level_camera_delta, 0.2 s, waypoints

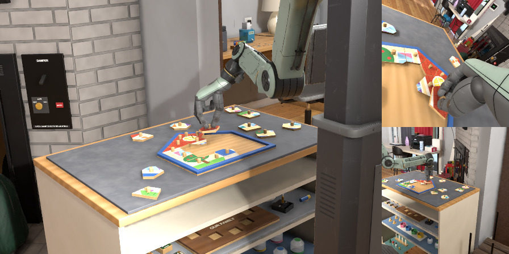R 39 540 1686, 0 100 0, -99 0 16, 3, tips 20 44 149, 30 66 150, 8 67 150, -13 48 76. Base. Camera 615, -1 31 95, 100 5 0

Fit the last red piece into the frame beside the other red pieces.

R504500511500483500497t500502500i501500499m500500499r500500500 B500500500
